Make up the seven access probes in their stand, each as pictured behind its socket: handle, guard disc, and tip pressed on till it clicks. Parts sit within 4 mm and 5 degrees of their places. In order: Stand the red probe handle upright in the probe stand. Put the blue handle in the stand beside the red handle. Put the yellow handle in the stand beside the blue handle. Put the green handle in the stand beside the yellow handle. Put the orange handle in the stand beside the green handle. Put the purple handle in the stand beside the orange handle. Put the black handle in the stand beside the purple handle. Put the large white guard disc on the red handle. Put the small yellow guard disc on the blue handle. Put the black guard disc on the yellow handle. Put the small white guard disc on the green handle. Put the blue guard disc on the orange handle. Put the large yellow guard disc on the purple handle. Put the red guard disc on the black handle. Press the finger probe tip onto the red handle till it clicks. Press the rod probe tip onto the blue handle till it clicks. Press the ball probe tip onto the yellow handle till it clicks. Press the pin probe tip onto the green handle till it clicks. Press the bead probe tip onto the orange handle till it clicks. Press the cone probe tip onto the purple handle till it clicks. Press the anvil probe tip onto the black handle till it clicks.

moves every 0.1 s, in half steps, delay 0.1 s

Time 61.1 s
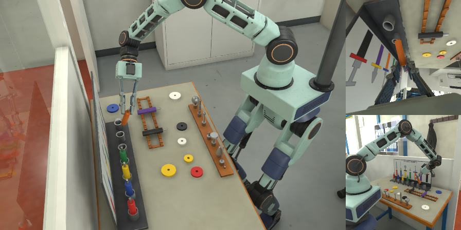C542 R448696482496563423594528518020e515596514

R489498453478524478500
R490496455481524479500
R491500457481524481500
R491504459484522482500
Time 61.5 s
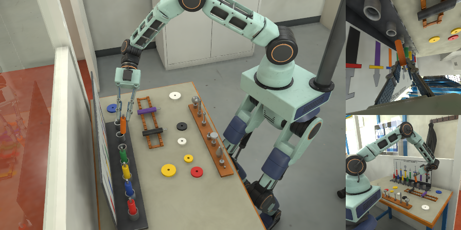C542 R446695473491553415599516499020e514598514

R490508461487518485500
R492512463490512488500
R494516475494508494500
R496516489
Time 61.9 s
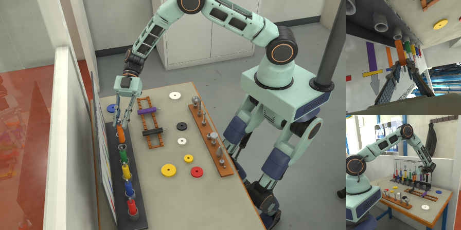C542 R444697463484544411598501483020e512601513

R499508496
R500502500500500500500
hold
hold
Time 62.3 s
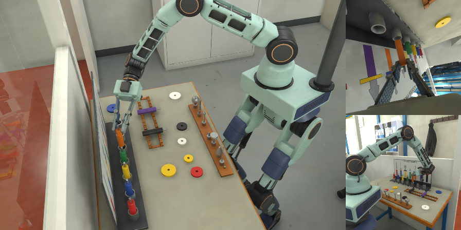C542 R443699461483543411598500481020e512602513

R500506500
R499516498
R499526498
R500534500
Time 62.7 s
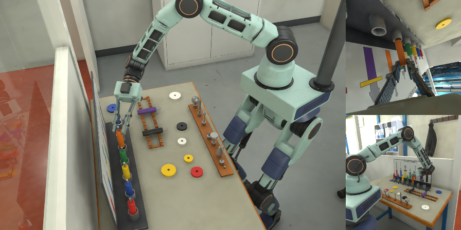C542 R443700461483543411598500481020e511604513

R500534500
R500532500502500499500
R500522500
R500512500
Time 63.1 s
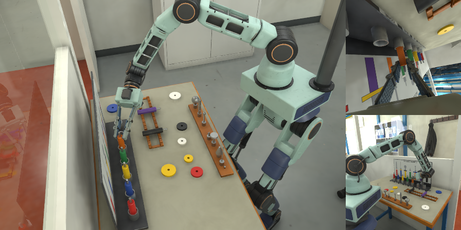C542 R443708461483543411598500481020e509609513

hold
hold
R500500500500500500510
hold
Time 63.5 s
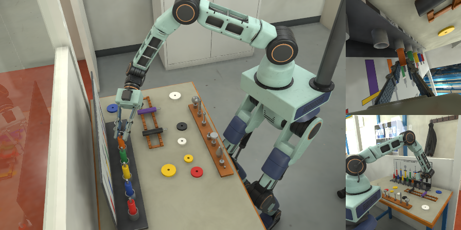C542 R443709461483543411598500481020e508610513

hold
hold
R501500502
R502494512
R505490523
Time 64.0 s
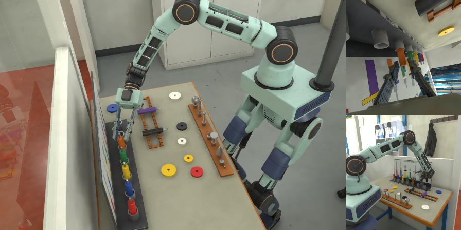C542 R443709461483543411598500481030e508610514

R508486533503496503500
R510488537506492506500
R509490535510486512500
R510494532516480516500
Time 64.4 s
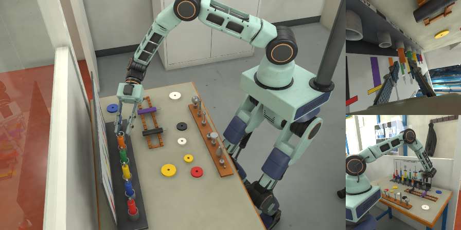C542 R445706467484545412599502484030e510607516

R512496530519478519500
R513498527519476521500
R511498528519476521500e506484486
R512500530519476521500e505484484
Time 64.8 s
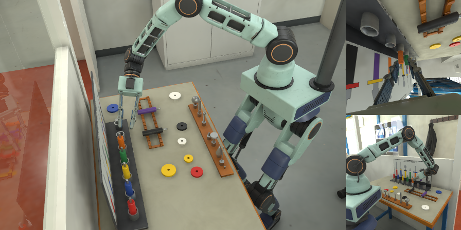C542 R447705474491554417598517501030e511604515

R513500527519476521500
R513500527519476519500
R513502529521476519500
R513502529521476521500
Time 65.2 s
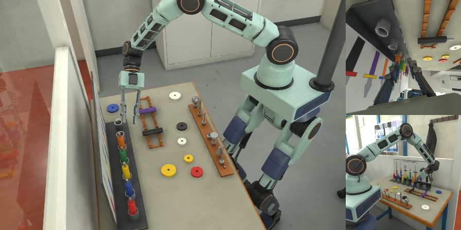C542 R450705480496565424593531522030e513600512

R515500527519474521500
R513500527519476521500
R513502529519476521500
R515502527519476519500
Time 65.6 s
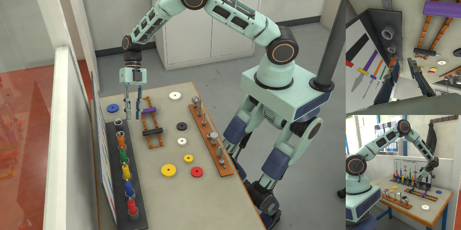C542 R453705486498574433583539541030e516594510

R515504527521476519500
R515504527521476521500
R515504529519476521500
R515504529519476521500
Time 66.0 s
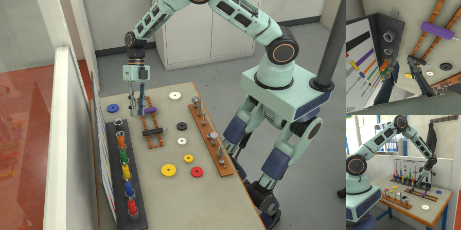C542 R456706493496584446565543563030e520588508

R515504527521476521500
R517504526521476519500
R517506526521476519500
R515506529519476519500
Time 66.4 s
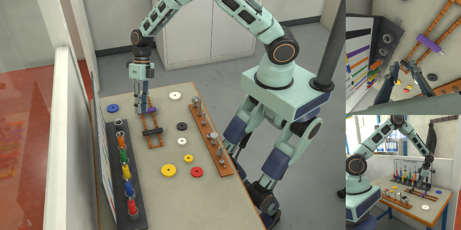C542 R460707499492591458545541579030e525583506

R515506527519476521500
R515506529521476521500
R517506528521476521500
R517508526519476519500
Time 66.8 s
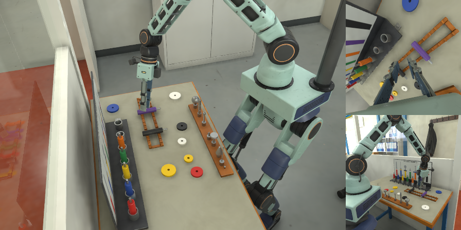C542 R463709505484594470523533591030e530577506

R517510526519476519500
R517510526519476519500
R517510528521476521500
R517510528521476521500
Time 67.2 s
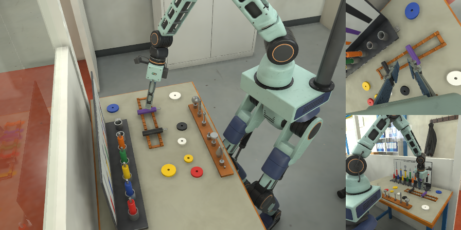C542 R467710510474594480502521598030e535573509

R516512524517478520500
R513514521516480516500
R513516521512484513500
R511514515510486512500
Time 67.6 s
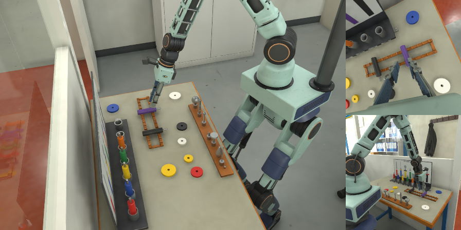C542 R470713515464592488486508599030e539572522

R507512515506492506500
R502512508503496503500
R501508502
hold
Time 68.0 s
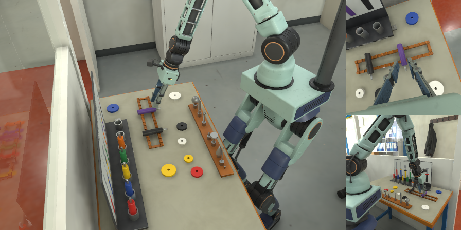C542 R472716519459591491477499597030e542576537

hold
hold
R500510500
R500520500498500501500e497528543
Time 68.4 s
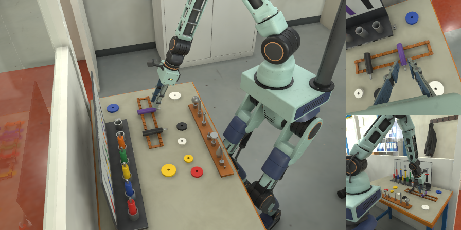C542 R472716519459591491477499597030e542576538

R499530498e494538554
R500532500e489538545
R499526498e491530530
R498516501e495518518
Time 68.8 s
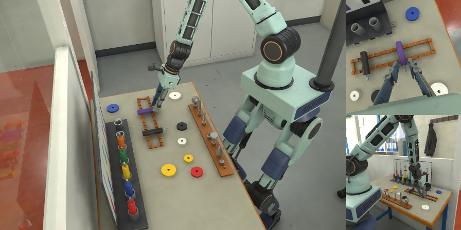C542 R472722519459591490477500597030e540583547

Re498508507
R500502500
hold
hold
R500500500500500500469
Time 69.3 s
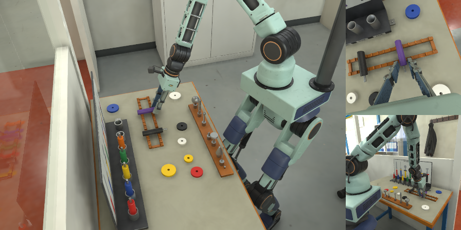C542 R472724519458590490477500597030e540586549

hold
hold
hold
hold
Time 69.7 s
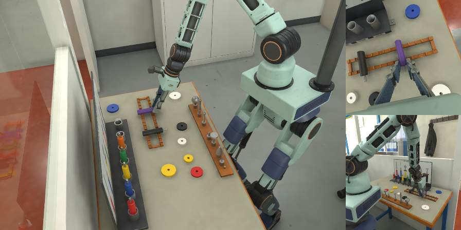C542 R472724519458590490477500597021e540586549

hold
hold
hold
R500486500
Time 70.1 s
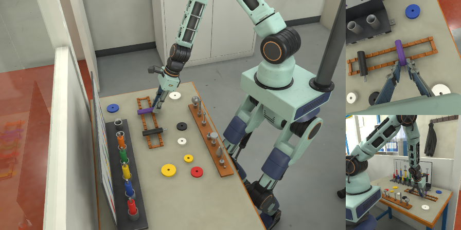C542 R472724519458590490477500597020e540586549

R500472500497502499500
R499466498491508497500
R496468495483516493500
R491470492477522488500
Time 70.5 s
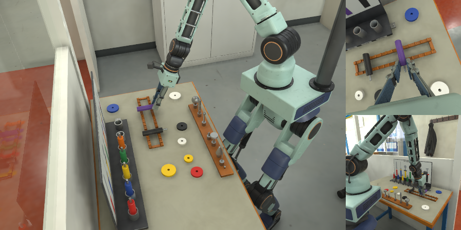C542 R472719519460591488481505598020e541581544

R488472489477524486500e481468401
R486472488477524486500e485482427
R488476489476526484500
R487476485476526484500
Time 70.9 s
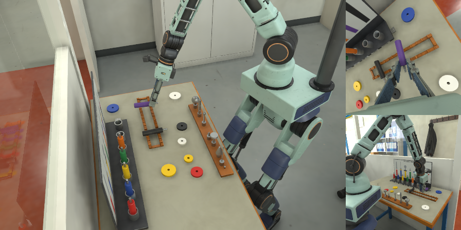C542 R470713516466591477500524597020e538574525

R486478483476526484500
R484480484476526483500
R484482482476526483500
R483484480476526483500
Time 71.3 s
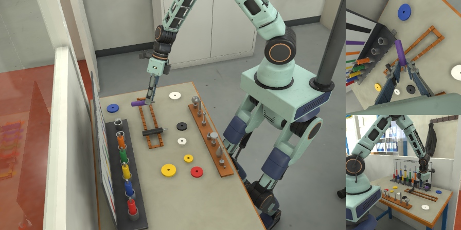C542 R467709513471590468520538590020e536574519

R483484480478526482500
R481484481478524482500
R481484481478524482500
R483488480478526482500
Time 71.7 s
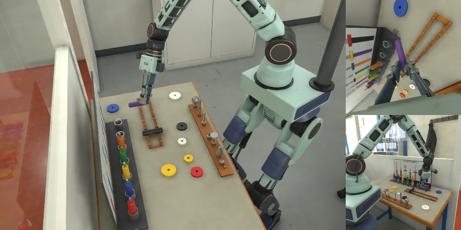C542 R463705508477587456544550575020e532577518

R483488478478526482500
R482488476479526479500
R480488475479524479500
R480488475477524480500
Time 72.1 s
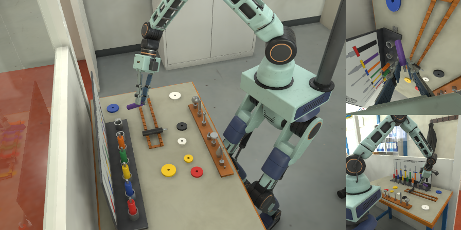C542 R459702504480582447565552555020e529580518

R480490477477524480500
R480490475479524479500
R481490473479524479500
R479490473477524480500
